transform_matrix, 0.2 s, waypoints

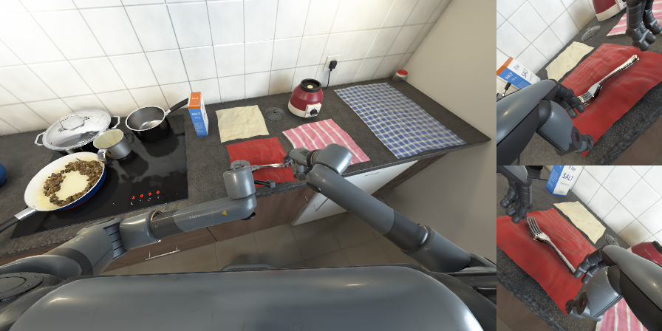R 484 -189 964, 2 1 -100, 94 35 2, 39, tips 17 18 123, 26 74 125, 6 74 125, -15 74 121. L 449 1 954, 3 0 -100, -100 -5 -3, 40, tips 17 -17 124, 26 -74 125, 6 -74 125, -15 -74 121. Base. Head -2 55. Camera 122 -3 1520, 57 -2 -82, -3 -100 0
right matrix: -0.347 0.938 0.020 0.484 0.938 0.347 0.014 -0.189 0.007 0.024 -1.000 0.964; gripper: 0.039; thumb: 0.017 0.018 0.123; index: 0.026 0.074 0.125; middle: 0.006 0.074 0.125; ring: -0.015 0.074 0.121
left matrix: 0.048 -0.998 0.034 0.449 -0.999 -0.048 -0.005 0.001 0.007 -0.033 -0.999 0.954; gripper: 0.040; thumb: 0.017 -0.017 0.124; index: 0.026 -0.074 0.125; middle: 0.006 -0.074 0.125; ring: -0.015 -0.074 0.121
base: 0.000 0.000 0.000
head: -0.033 0.961

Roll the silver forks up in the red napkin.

right matrix: -0.339 0.940 0.029 0.480 0.941 0.338 0.014 -0.177 0.004 0.032 -0.999 0.950; gripper: 0.032; thumb: 0.017 0.022 0.123; index: 0.026 0.070 0.125; middle: 0.006 0.070 0.125; ring: -0.015 0.071 0.121
left matrix: 0.048 -0.998 0.042 0.449 -0.999 -0.048 -0.005 0.000 0.007 -0.042 -0.999 0.952; gripper: 0.033; thumb: 0.017 -0.021 0.124; index: 0.026 -0.070 0.125; middle: 0.006 -0.071 0.125; ring: -0.015 -0.071 0.121
